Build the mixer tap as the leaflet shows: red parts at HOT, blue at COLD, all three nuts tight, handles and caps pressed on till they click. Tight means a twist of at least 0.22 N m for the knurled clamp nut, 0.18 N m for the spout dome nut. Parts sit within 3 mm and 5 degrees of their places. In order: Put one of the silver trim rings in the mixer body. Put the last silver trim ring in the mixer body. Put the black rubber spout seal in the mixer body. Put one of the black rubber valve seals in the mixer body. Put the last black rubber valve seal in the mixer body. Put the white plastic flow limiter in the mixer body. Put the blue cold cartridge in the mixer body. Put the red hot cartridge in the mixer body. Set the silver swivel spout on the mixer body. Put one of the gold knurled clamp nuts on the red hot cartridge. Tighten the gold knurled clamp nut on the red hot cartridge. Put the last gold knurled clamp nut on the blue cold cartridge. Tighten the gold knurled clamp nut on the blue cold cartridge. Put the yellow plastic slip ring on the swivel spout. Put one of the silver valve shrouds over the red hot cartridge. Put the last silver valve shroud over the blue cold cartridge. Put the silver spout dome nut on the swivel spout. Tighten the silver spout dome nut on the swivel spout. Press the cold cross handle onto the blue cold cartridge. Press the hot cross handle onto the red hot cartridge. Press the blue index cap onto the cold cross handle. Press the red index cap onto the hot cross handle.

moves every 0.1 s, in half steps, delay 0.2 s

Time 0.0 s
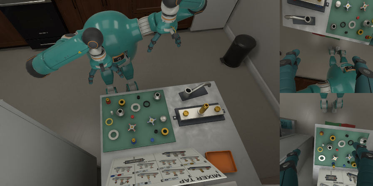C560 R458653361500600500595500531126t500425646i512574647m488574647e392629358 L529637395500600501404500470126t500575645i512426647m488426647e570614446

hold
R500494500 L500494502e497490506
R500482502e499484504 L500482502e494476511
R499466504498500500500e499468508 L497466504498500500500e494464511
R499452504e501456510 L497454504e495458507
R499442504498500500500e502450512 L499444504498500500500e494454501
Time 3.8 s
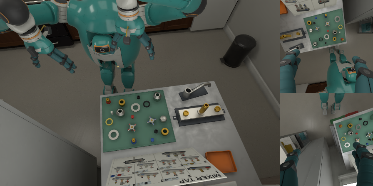C560 R414621352501600501599500488126t500425646i512574647m488574647e359596390 L492605354501600501401501513126t500575645i512426647m488426647e547581391

hold
hold
hold
hold
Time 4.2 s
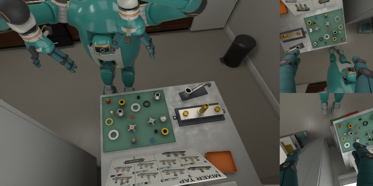C560 R414621353500600501599500488126t500425646i512574647m488574647e359596390 L493605354501600500401501513126t500575645i512426647m488426647e547581392

hold
hold
R500500500
hold
L500500500
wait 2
R483500520e475486519 L500514500500502500500t500495500i500505500m500505500e505498505
R464500539e450472541 L498534498500506500500t500488500i500512500m500512500e511500510
R447498557e432464561 L498564500500514500500t500488500i500512500m500512500e521514505
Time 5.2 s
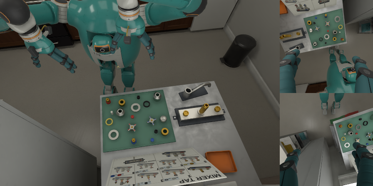C560 R414621353500600501599500488126t500425646i512574647m488574647e359596390 L493605354501600500401500513126t500575645i512426647m488426647e547581391

R439498570e426460576 L498590500500520500500t500490500i500511500m500511500e529530498
R437500574e426472578 L498606498500522500500t500493500i500511500m500511500e529540494
R435498573e430490575 L498606498500522502500t500494500i500511500m500511500e525538492
R435498573e435502569 L498606498500524502500t500495500i500511500m500511500e523536493
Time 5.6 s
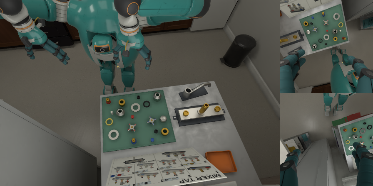C560 R403621366500600500599500488126t500425646i512574647m488574647e346590403 L492621354501600500403501524104t500561646i512440647m488440647e551584392

R435500571e440510568 L498606498500524500500t500494500i500511499m500511499
R435500571e443514571 L498606498500524500500t500493499i500511494m500511494e514544484
R440498568e451512572 L498602498500524502500t500492500i500512490m500512490
R451500556 L498606498502522502500t500491499i500506493m500506493
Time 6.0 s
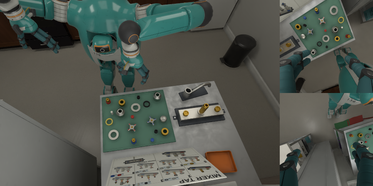C560 R389621382500600500599500488126t500425646i512574647m488574647e332589418 L492644353501600500409501541083t500555646i512454646m488454646e556592390

R466500539 L498606498500522500500t500491496i500504494m500504494
R481500519 L498606498500524500500t500491492
R493500505 L496604497500524502500t500492492i500500499m500500499
L496602497500522502500t500492499i500505498m500505498e499538482
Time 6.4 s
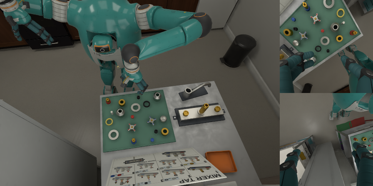C560 R379621393500600500599500488126t500425646i512574647m488574647e323592432 L491667352501600500417501556062t500543644i512464637m488464637e558602386

L498594498498520502500t500501501i500500499m500500499
L498574500498516500500t500500496
L500552500500510500500t500494497i500504499m500504499
L500526498t500500497i500499500m500499500
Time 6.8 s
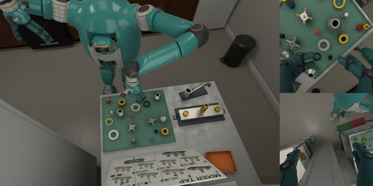C560 R379621393500600501599500488126t500425646i512574647m488574647e323592432 L491689352500600500427500569054t500537640i512466635m488466635e557611382

Lt500501498
Lt500503498
hold
hold
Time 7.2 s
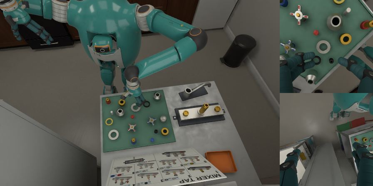C560 R379621393500600501599500488126t500425646i512574647m488574647e323592432 L491694352500600500429500571053t500536635i512466635m488466635e557614380

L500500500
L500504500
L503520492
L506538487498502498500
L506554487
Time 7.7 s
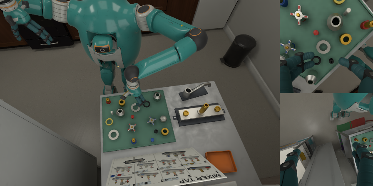C560 R379621393500600501599500488126t500425646i512574647m488574647e323592432 L491694352500600500429500571055t500537634i512465635m488465635e557614380

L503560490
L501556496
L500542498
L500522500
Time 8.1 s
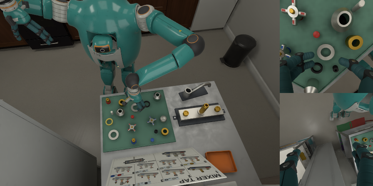C560 R379621393500600501599500488126t500425646i512574647m488574647e323592432 L492706349501600500430501571055t500537634i512465635m488465635e555620378

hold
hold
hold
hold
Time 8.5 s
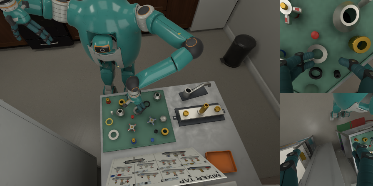C560 R379621393500600501599500488126t500425646i512574647m488574647e323592432 L492710349501600499430501571055t500537634i512465635m488465635e555623377

L503494496500484500500e500490502
L505488491500466500500
L508488489500444500500
L508494489500426500500
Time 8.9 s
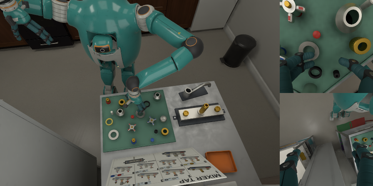C560 R379621393500600501599500488126t500425646i512574647m488574647e323592432 L492709349501600499424501565055t500537634i512465635m488465635e555622377

L508496487500418500500
L508498489500416500500
L508500489500416500500e500496500
L508500489500416500500e498494500
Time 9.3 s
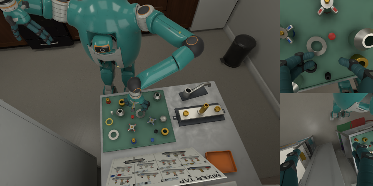C560 R379621393500600501599500488126t500425646i512574647m488574647e323592432 L494708346502600500401502517055t500537634i512465635m488465635e555622378

L508498489500416500500e500496502
L508500489500416500500e502500502
L508502489500416500500
L508504489500416500500
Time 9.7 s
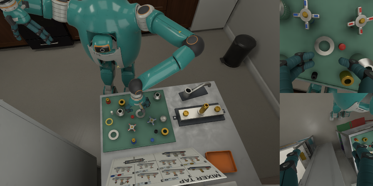C560 R379621393500600501599500488126t500425646i512574647m488574647e323592433 L496707344501600500410501456055t500537634i512465635m488465635e555621378

L508500487500416500500
L508502489500416500500
L508504489500416500500e498496500
L508504489498420500500
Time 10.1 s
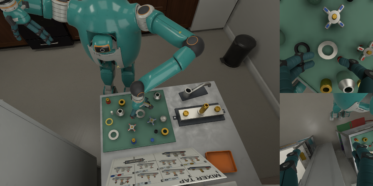C560 R379621393500600501599500488126t500425646i512574647m488574647e323592432 L498708341501600501453501412055t500537634i512465635m488465635e556622378

L506508489498434500500
L505514493500452500500
L503508496500474500500
hold
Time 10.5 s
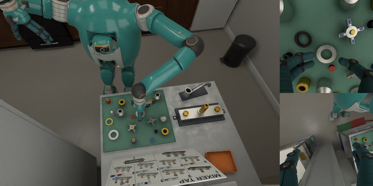C560 R379621393500600501599500488126t500425646i512574647m488574647e323592433 L499710339501600500505500400055t500537634i512465635m488465635e555622378

hold
L500500500
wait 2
L500514500
L502526498502500502500
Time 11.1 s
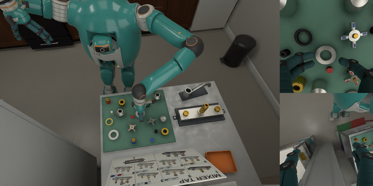C560 R379621393500600501599500488126t500425646i512574647m488574647e323592433 L499710339501600500512500401055t500537634i512465635m488465635e555622378

L502526498
L502518500
hold
L500504500
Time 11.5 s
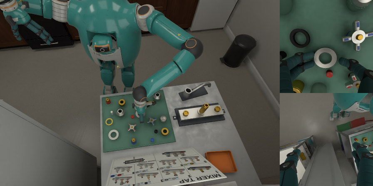C560 R379621393500600501599500488126t500425646i512574647m488574647e323592433 L500714339501600501512501401055t500537634i512465635m488465635e555625377

hold
hold
Lt500497498i500504495m500504495
L500502500t500494495i500505495m500505495
L500504500i500505496m500505496
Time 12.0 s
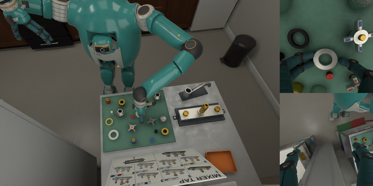C560 R379621393500600501599500488126t500425646i512574647m488574647e323592433 L500715339501600501512500401055t500537634i512465635m488465635e555625377

Lt500500501i500499500m500499500
L500504500t500500503i500501501m500501501
Lt500499502i500502500m500502500
hold
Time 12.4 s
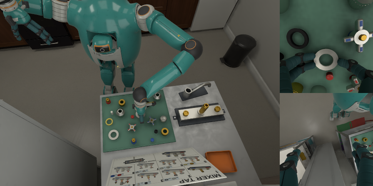C560 R379621393500600501599500488126t500425646i512574647m488574647e323592433 L500716339501600501512501401048t500533631i512468631m488468631e555625377

Lt500496498i500504498m500503498
hold
L500502500i500503499
L500494500
L500484500
L504464501t500495498i500504499m500504499
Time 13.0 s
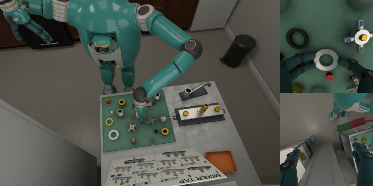C560 R379621393500600501599500488126t500425646i512574647m488574647e323592433 L500716339501600501512501401048t500534632i512468630m488469630e555626377

L512446500
L542440500
L572444503
R502500500 L592452503
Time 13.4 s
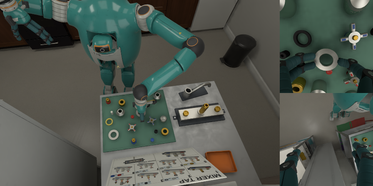C560 R379621393500600501599500488126t500425646i512574647m488574647e323592433 L501709339500600501512500401048t500533631i512469631m488469630e557622379

L601460501e550472560
L605466501e544474559
L603466501
L603464501
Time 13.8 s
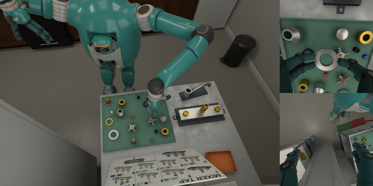C560 R379621393500600501599500488126t500425646i512574647m488574647e323592433 L519698339500600501512501401047t500533631i512469631m488469630e568616391

L605466501
L605466501
L603466501498500498500
L605468501
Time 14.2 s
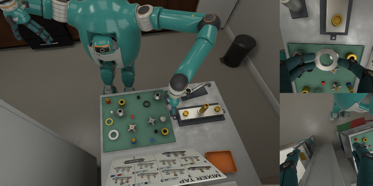C560 R379621393500600501599500488126t500425646i512574647m488574647e323592432 L539692340500600501512501401047t500533631i512469631m488469630e575613403

L605468501
L605470501
L607476500
L609486500
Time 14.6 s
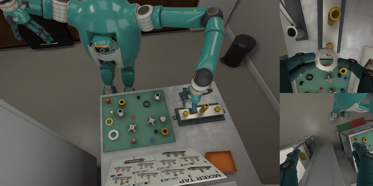C560 R379621393500600501599500488126t500425646i512574647m488574647e323592432 L564683340501600501512501401047t500533631i512469631m488469630e579611412

L609496502
L605518501
L595540500e495514477
L579564499
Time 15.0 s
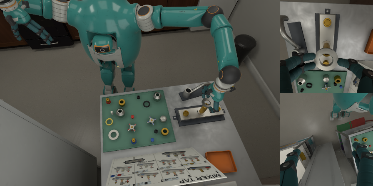C560 R379621393500600501599500488126t500425646i512574647m488574647e323592432 L588680341500600501512501401047t500533631i512469631m488469630e580612414

L563574499
L542568502
L524548500498498498500
L510526499
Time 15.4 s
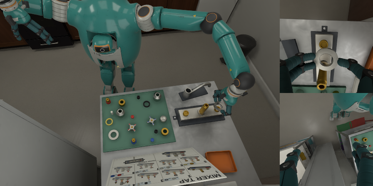C560 R379621393500600501599500488126t500425646i512574647m488574647e323592432 L604690341500600501512501401047t500533631i512469631m488469630e579617408

hold
hold
L500500500
hold
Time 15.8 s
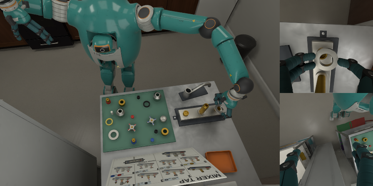C560 R379621393500600501599500488126t500425646i512574647m488574647e323592432 L609699341501600501513501401047t500533631i512469631m488469630e579620406

hold
L500502502
L499504504504500499500
L499508506506500499500
L499508506506500499500
L501508508506500499500
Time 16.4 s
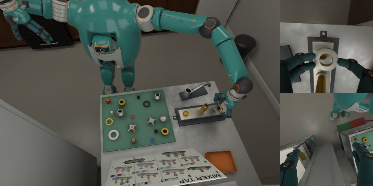C560 R379621393500600501599500488126t500425646i512574647m488574647e323592432 L609699341501600502513502401047t500533631i512469631m488469630e579620406

L501508508506500499500
L501508508506500499500
L501510506
L499510504502500498500
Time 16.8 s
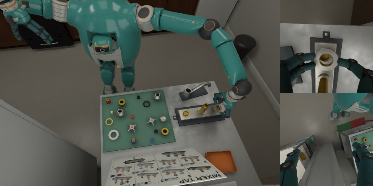C560 R379621393500600501599500488126t500425646i512574647m488574647e323592432 L609701343502600506513506401047t500533631i512469631m488469630e578621405

L500510502
L500510500
L500512500
L500512500i500505498
